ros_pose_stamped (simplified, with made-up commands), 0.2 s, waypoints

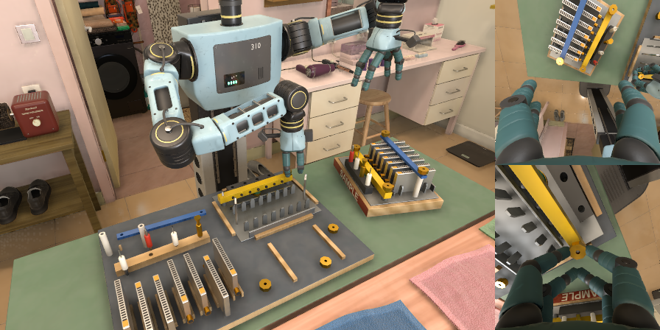R 376 -4 72, 5 6 -100, -79 61 0, 17, tips 17 -16 130, 19 17 131, -19 5 128, -19 -5 127. L 407 247 291, 0 0 -100, 0 -100 0, 112, tips 19 66 131, 19 -66 131, -19 -66 131, -19 66 131. Base. Camera 964 -510 607, -71 43 -56, 53 85 -3
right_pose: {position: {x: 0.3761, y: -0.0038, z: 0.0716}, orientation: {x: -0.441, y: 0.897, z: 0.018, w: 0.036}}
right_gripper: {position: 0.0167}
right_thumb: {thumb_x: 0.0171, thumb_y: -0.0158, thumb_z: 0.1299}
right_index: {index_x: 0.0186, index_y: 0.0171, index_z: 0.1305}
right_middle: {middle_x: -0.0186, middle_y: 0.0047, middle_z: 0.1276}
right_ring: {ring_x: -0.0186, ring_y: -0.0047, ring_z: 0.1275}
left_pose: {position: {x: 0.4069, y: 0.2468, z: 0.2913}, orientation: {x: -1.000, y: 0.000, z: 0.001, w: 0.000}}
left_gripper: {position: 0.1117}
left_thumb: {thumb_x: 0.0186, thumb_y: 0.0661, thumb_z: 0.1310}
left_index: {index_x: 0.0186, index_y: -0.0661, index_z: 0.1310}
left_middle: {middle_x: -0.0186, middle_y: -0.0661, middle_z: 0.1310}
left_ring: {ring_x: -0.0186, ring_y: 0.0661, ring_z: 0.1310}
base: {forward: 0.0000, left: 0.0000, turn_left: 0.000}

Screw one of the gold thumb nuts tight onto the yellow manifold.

right_pose: {position: {x: 0.3778, y: -0.0049, z: 0.0722}, orientation: {x: -0.390, y: 0.920, z: 0.015, w: 0.041}}
right_gripper: {position: 0.0018}
right_thumb: {thumb_x: 0.0186, thumb_y: 0.0125, thumb_z: 0.1144}
right_index: {index_x: 0.0186, index_y: -0.0251, index_z: 0.1017}
right_middle: {middle_x: -0.0186, middle_y: -0.0266, middle_z: 0.1022}
right_ring: {ring_x: -0.0186, ring_y: 0.0266, ring_z: 0.1020}
left_pose: {position: {x: 0.4067, y: 0.2470, z: 0.2914}, orientation: {x: -1.000, y: 0.000, z: 0.000, w: 0.000}}
